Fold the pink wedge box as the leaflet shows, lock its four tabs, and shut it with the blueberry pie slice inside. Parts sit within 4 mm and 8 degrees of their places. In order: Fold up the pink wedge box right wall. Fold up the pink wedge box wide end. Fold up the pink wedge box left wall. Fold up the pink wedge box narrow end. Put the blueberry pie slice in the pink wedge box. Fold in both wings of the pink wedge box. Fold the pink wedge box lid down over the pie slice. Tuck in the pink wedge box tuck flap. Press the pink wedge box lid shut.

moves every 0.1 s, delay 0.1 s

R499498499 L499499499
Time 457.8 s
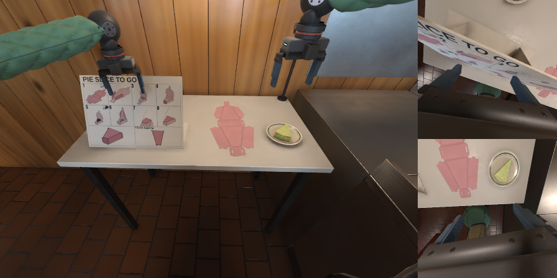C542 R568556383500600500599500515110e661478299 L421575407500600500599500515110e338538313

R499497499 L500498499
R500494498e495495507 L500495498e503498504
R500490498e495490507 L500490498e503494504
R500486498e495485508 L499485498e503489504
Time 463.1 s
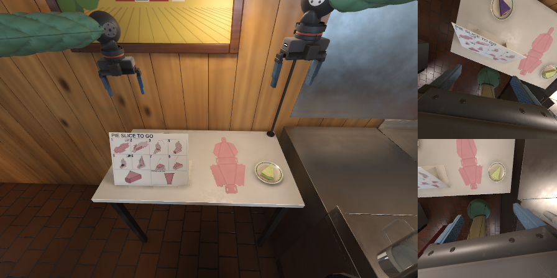C542 R568556383500600500599500515110e661478298 L421576407500600500599500515110e341513308

Le514472502
L500497498e515473503
Le516474503
Le518472503
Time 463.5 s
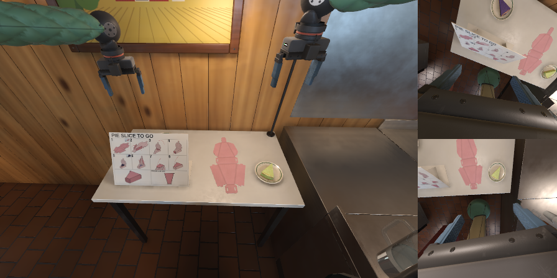C542 R568556383500600500599500515110e661478298 L421575407500600500599500515110e346500306

Le517477504
hold
hold
hold
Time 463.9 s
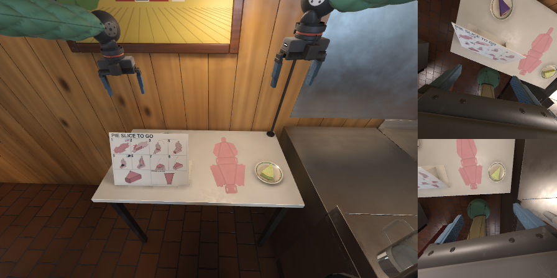C542 R568556383500600500599500515110e661478298 L421575407500600500599500515110e348494305

hold
B500502498
B502510493
B504521484
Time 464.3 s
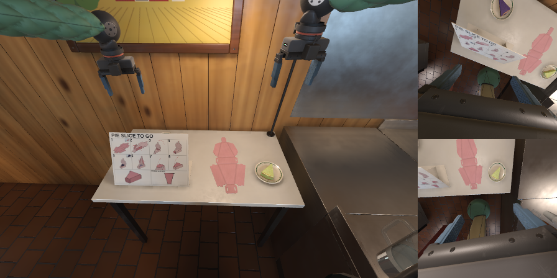C542 R568556383500600500599500515110e660478298 L421575407500600500599500515110e348494305

B507532474
B509541468
L495500499 B511550461
B512554458
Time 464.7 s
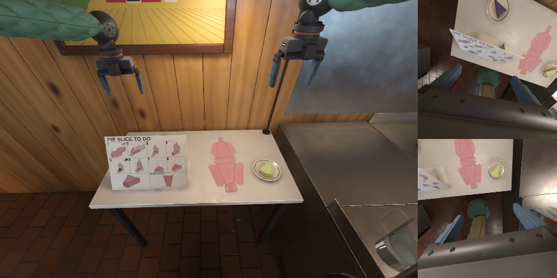C542 R566556383500600500599500515110e656477297 L419575407500600500599500515110e344494307

B512556456
B512554458
B511551460
B509544466
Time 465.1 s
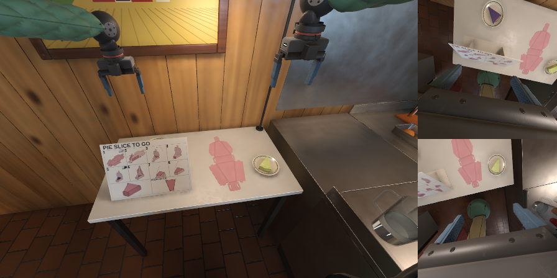C542 R568555383500600500599500515110e661478297 L422576407500600500599500515110e349494308

B507535473
B505525481
B503512491
hold
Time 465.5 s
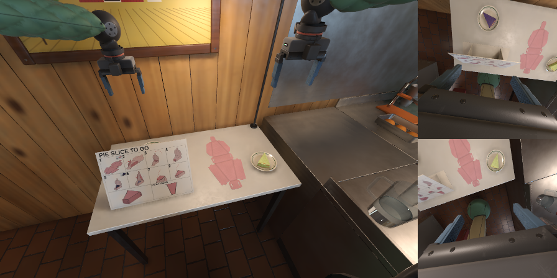C542 R568555383500600500599500515110e663478298 L422576407500600500599500515110e350494305

hold
hold
hold
hold
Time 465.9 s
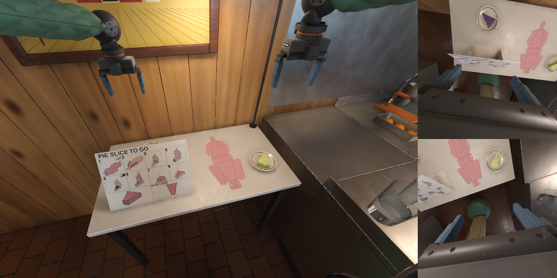C542 R568556383500600500599500515110e660478298 L421575407500600500599500515110e348494305

hold
hold
hold
hold
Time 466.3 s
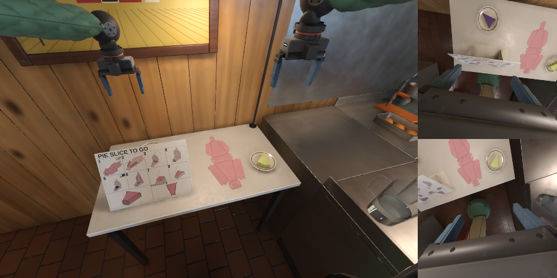C542 R568556383500600500599500515110e661478298 L421576407500600500599500515110e349494305

hold
hold
R500499498500501501500 L499499498
R499500498500502502500
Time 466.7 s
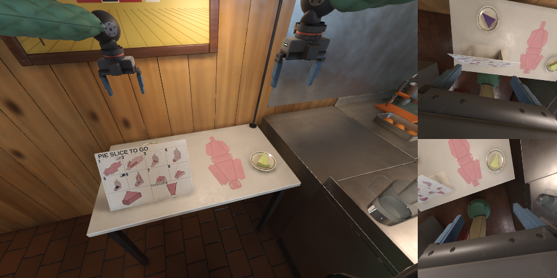C542 R568556383499600500599501515110e661478298 L421575407500600500599500515110e348494305

R500500497499504503500e497500505
R501501497499506505500e499499501
R503501496499509507500
R504502496498511508500e504505499
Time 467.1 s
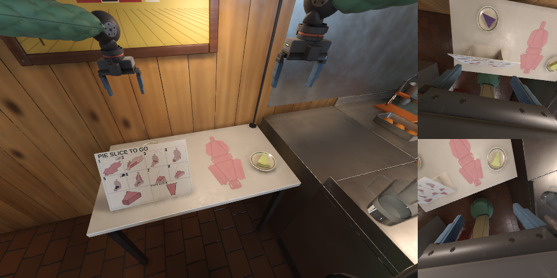C542 R569557383494600499599506508110e664480295 L421576407500600500599500515110e349494305

R505503496497513510500e505504496
R505503497497515512500e506505494
R504503497497516513500e509508493
R504503497496518515500e510510492
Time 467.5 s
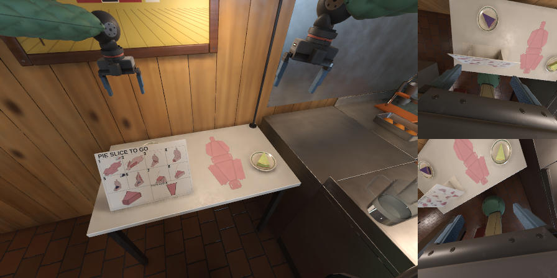C542 R571559382478598497597521488110e669483290 L421575407500600500599500515110e348494305

R504504498495521516500e512513491
R505503500494523517500e512515490
R505503502493524519500e513517489
R505502503492525521500e514519489
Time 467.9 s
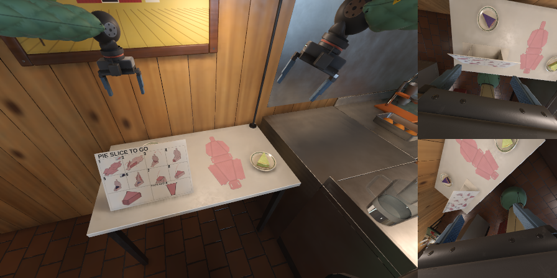C542 R573561382456590500581540458110e676490282 L421575407500600500599500515110e348494305

R506502505490527522500e515522490
R507502508489528523500e515524490
R508502510488528524500e514527491
R509503512486529525500e515530491
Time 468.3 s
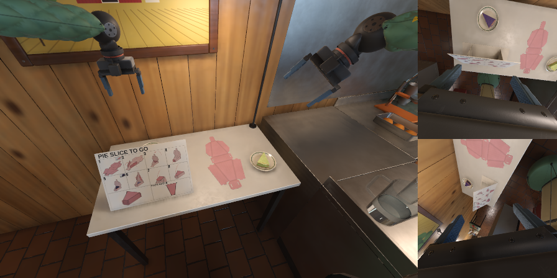C542 R576562386431572511543552426110e683501274 L421576407500600500599500515110e348494305

R511505514484529525500e514533494
R513507517482530526500e515537494
R514510518481529527500e513539497
R514513519480528527500e513541498
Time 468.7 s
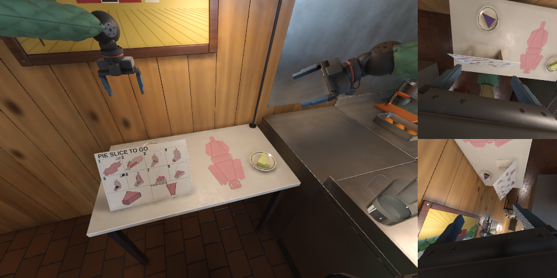C542 R581565393417548529490538408110e689514268 L421575407500600500599500515110e348494305

R515518520478528528500
R515523521476528528500
R514528519476526527500e508546505
R512534518474526527500e506549508
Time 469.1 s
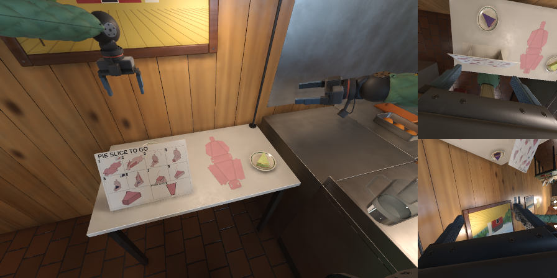C542 R587574403418528550447494416110e693530267 L421576407500600500599500515110e348494305

R509538516474524526500e505548509
R506543515472523526500e503546512
R503545512473522525500e500542515
R501548509472521524500e499541516
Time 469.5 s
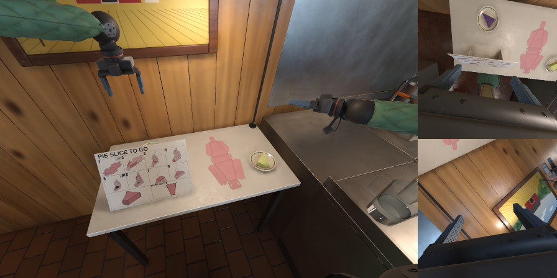C542 R591591411429522567435443449110e694546270 L420576407500600500599500515110e348494305

R498547507472520522500e497540516
R496544505474518520500e496537518
R493545503475518519500e496533518
R491544501476517517500
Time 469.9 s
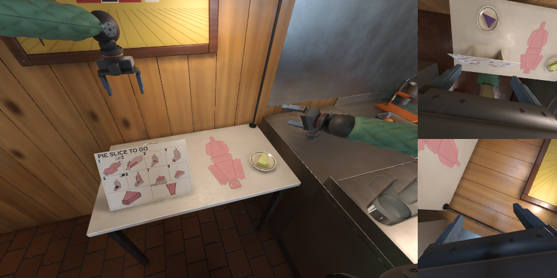C542 R590610416441529575450413495110e693559276 L421576407500600500599500515110e348494305

R487544499475517517500
R484543497475515516500
R484539495477513513500e491523523
R483535494478512511500e490520524
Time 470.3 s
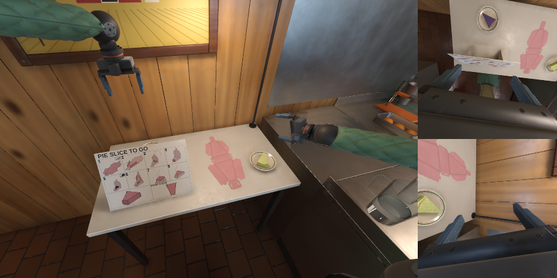C542 R585628417449543575474410534110e690569283 L421575407500600500599500515110e348494305

R483531493480511510500e491517522
R482531490481510509500e490517522
R485526490483509506500e491514520
R485523490484508505500e490515520
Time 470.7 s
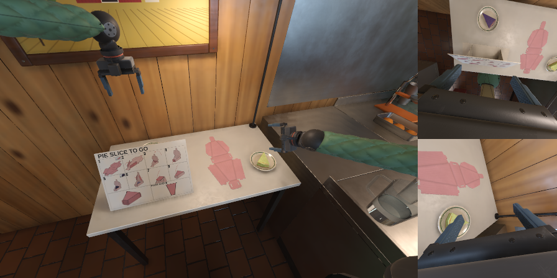C542 R579642414453556568493421561110e688574289 L421576407500600500599500515110e348494305

R486520490486507505500e491511519
R487517491488505504500
R490514492490504503500
R492511492492504502500
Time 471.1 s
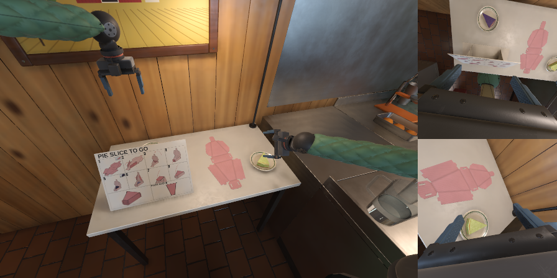C542 R573650411455566560504434575110e685576294 L421576407500600500599500515110e348494305

R493507493494503501500
R494504495496502501500
hold
hold
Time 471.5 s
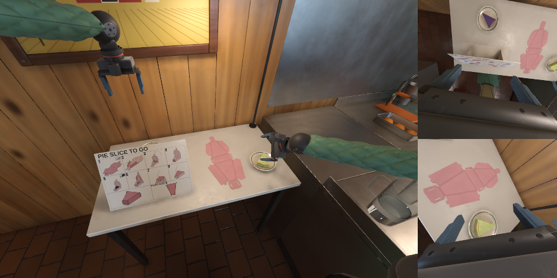C542 R571654409456570557509441580110e685578295 L421575407500600500599500515110e348494305

hold
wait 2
R499497498
R498497497
R498497497
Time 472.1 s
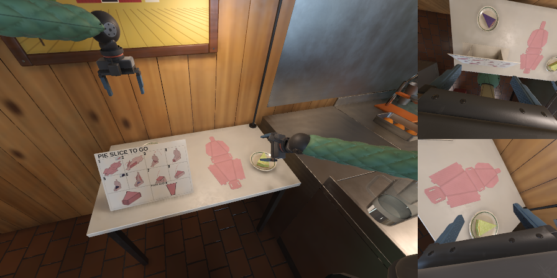C542 R571653409456569557509440580110e685578295 L421575407500600500599500515110e348494305

hold
hold
hold
R499501501498503500496 L509506499500498500493
R498504503496507500487e493508513 L520515499500497500480
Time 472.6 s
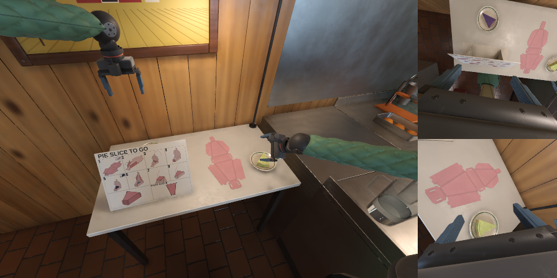C542 R571653409456570557509441580110e684578295 L421576407500600500599500516110e349494306

R497508504493511500500 L532525499500495500500
R496510506492514501491 L539530499500494500487e526507531
R495512507491516501500 L544533498500494500500e530507533
R496512507491516501492 L545534498501494500487e532508534
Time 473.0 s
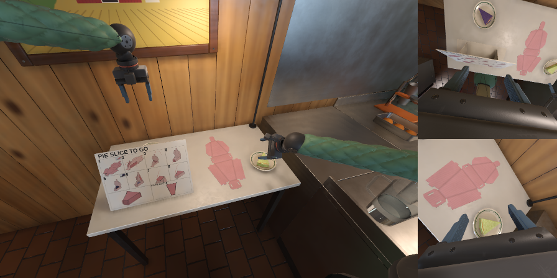C542 R570658411465575556523449583089e681583301 L435587407499600499597501523077e358495316

R495511505491516501500 L545534497501493499500e533511535
R495511505490516501491 L545533497501493499487e534513535
R495511505490516501500 L544533498500493499500e536515535
R495511506491516501491 L544533498500493500487e538516534
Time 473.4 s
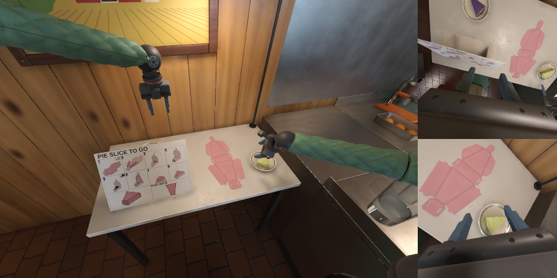C542 R568663414476582552543462582072e676589307 L454601407500600500595500532051e370498327

R495511506491516500500 L544534498500493500500e540518534
R495512505491516500492 L545534498501494500487e541519533
R496511505491516501500 L544533499501494499500e541520531
R495511505490516501491 L544533498501493499487e543522530
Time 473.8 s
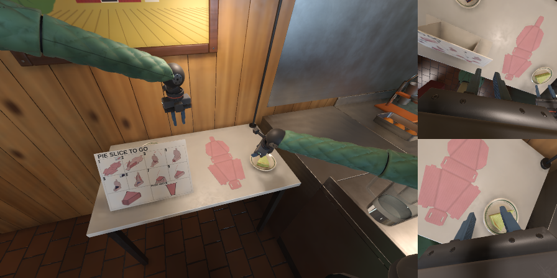C542 R567669417486588545561472574055e670595313 L473616406499600500591501541025e385503338

R495511505490516501500 L544533498500493499500e543524528
R494511505491516501492 L544534498500493500488e546527528
R495511504491516501500 L541538498500494500500e544531526
R494511505490516501491 L536542498501495500500e541534524
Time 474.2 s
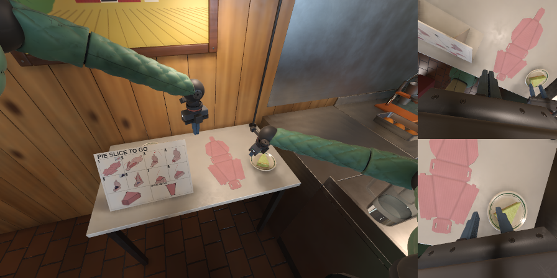C542 R565674419493593535577483561038e663601320 L491631406499600499587501550000e402510348

R495511505490516501500 L522548498501497499500e524548521
R494510505491515501492 L510552498501498499500e509557517
R493511504491516500500 L501557498e508558515
R493511504491516500491 L498556498e507557512
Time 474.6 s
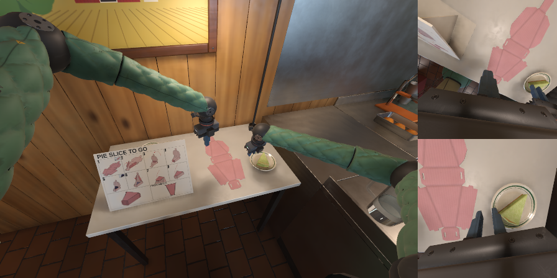C542 R562679421498597522590492544021e655605325 L499652406500600500584500554000e407528354

R494510504491516501500 L498554498e505556509
R495511504490516501495 L498557497e501569507
R495512504490516501500 L500554499
R494516504491515501495 L499555498
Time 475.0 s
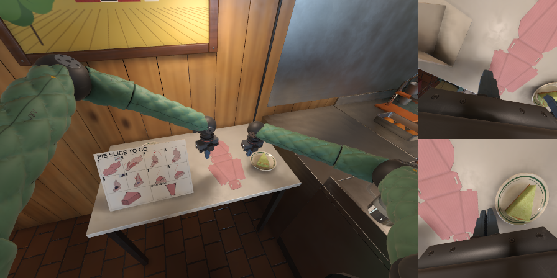C542 R561685424500600509597498523003e648610330 L500675406500600500584500554000e407550357

R494524503494512501500 L499549499
R493533501496508501500 L499546498e508555499
R494533499498504500500 L500537499e505551497
R496525498 L500528499
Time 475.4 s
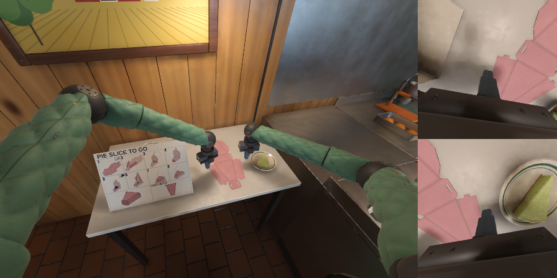C542 R558697425499600500600501507000e641617332 L500696406500600500584500554000e409567356

R498513498 L500514500
R499503498500500500500 L500504498
hold
hold
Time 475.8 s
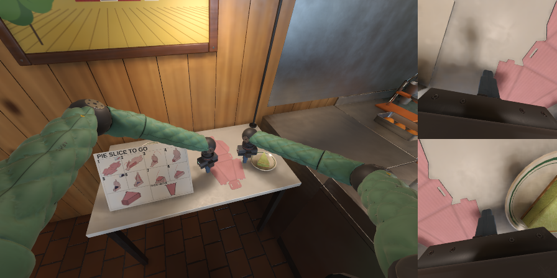C542 R558702425500600499600500507000e640618332 L500702406500600500584500554000e410571356

hold
hold
L498498499
L498497499
hold
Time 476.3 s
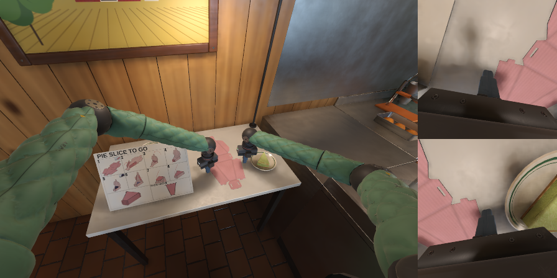C542 R558702425500600499600500507000e640618332 L500701406500600500584500554000e409571356

hold
hold
R498502499 L500502499
R497505499 L501506500
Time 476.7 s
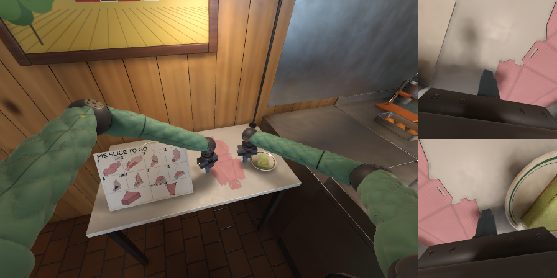C542 R558702425500600499600500507000e640618332 L500702406500600500584500554000e410571356

R497506499 L501507500500501500500
R498504499e491502505 L500505500
R498501499501500500500
L500501499
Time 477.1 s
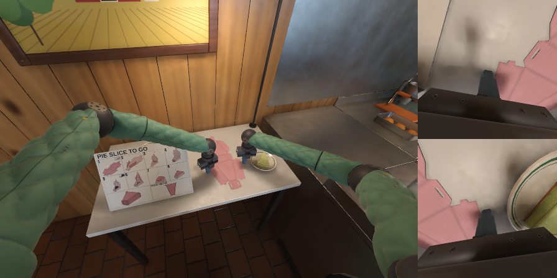C542 R557704425500600500600500507000e639619333 L500704407500600500585500553000e411573356

hold
hold
R495501498 L503501501
R491500498 L506500503
R491500498 L506500503
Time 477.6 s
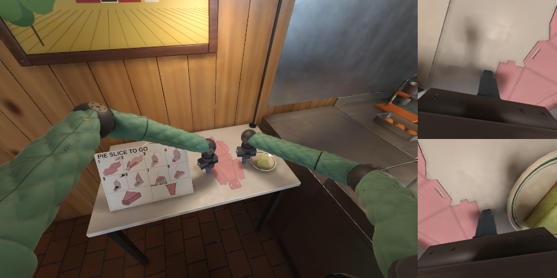C542 R556704426500600500600500507000e639619334 L501704408500600500585500553000e412574357

R493500498 L504500501
R496498498 L502498499
R496496498500500500500 L502496499500500500500
R496493498500500499500 L502493499500500501500
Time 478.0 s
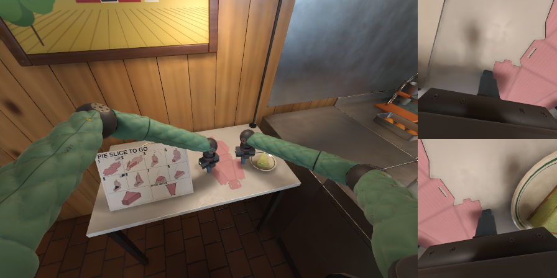C542 R555704425501600500600499507000e638619333 L502704408499600500585501553000e413574356

R495490498500500498500 L502489499499500501500
R494487497500500497500 L503487499499500502500
R493485497500500497500 L504485500498500502500e514499503
R492485498500500497500 L505485501498500503500
